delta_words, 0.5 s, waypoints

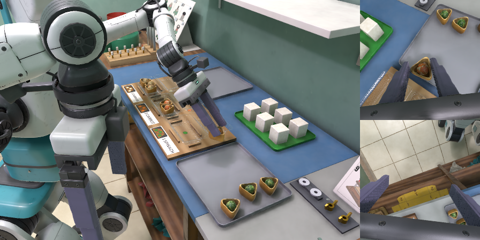R -116 355 323, 0 100 0, 9 0 100, 128. L 111 516 745, 55 79 -26, -43 0 -90, 44. Base. Camera 616, -1 55 84, 100 1 0

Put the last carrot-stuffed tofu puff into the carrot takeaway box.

R right 0 tipaway 0 L left 76 down 3 away 182 cw 24 tipleft 1 close 1
